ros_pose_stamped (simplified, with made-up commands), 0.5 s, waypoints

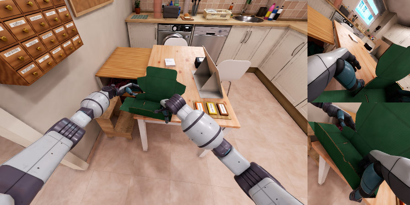R 690 -39 764, -2 -4 -100, 97 22 -3, 102, tips 21 -3 152, 30 119 155, 6 120 154. L 881 166 781, -19 -93 -31, -98 20 0, 39, tips 22 -28 153, 29 -88 155, 6 -88 154. Base. Head 4 48. Camera 200 6 1425, 67 5 -74, 7 -100 0
right_pose: {position: {x: 0.6897, y: -0.0392, z: 0.7644}, orientation: {x: 0.623, y: 0.782, z: -0.025, w: 0.004}}
right_gripper: {position: 0.1017}
right_thumb: {thumb_x: 0.0215, thumb_y: -0.0027, thumb_z: 0.1524}
right_index: {index_x: 0.0302, index_y: 0.1193, index_z: 0.1546}
right_middle: {middle_x: 0.0060, middle_y: 0.1195, middle_z: 0.1542}
left_pose: {position: {x: 0.8814, y: 0.1657, z: 0.7814}, orientation: {x: 0.511, y: -0.628, z: 0.370, w: 0.456}}
left_gripper: {position: 0.0393}
left_thumb: {thumb_x: 0.0216, thumb_y: -0.0284, thumb_z: 0.1528}
left_index: {index_x: 0.0294, index_y: -0.0881, index_z: 0.1550}
left_middle: {middle_x: 0.0056, middle_y: -0.0880, middle_z: 0.1544}
base: {forward: 0.0000, left: 0.0000, turn_left: 0.000}
head: {pan: 0.071, tilt: 0.837}

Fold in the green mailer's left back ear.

right_pose: {position: {x: 0.6855, y: -0.0394, z: 0.7521}, orientation: {x: 0.621, y: 0.782, z: -0.043, w: -0.015}}
right_gripper: {position: 0.0877}
right_thumb: {thumb_x: 0.0215, thumb_y: -0.0026, thumb_z: 0.1534}
right_index: {index_x: 0.0300, index_y: 0.1198, index_z: 0.1547}
right_middle: {middle_x: 0.0067, middle_y: 0.1117, middle_z: 0.1561}
left_pose: {position: {x: 0.8321, y: 0.1233, z: 0.7812}, orientation: {x: 0.510, y: -0.628, z: 0.372, w: 0.455}}
left_gripper: {position: 0.0408}
left_thumb: {thumb_x: 0.0216, thumb_y: -0.0273, thumb_z: 0.1532}
base: {forward: -0.0001, left: 0.0000, turn_left: 0.000}
head: {pan: 0.073, tilt: 0.836}
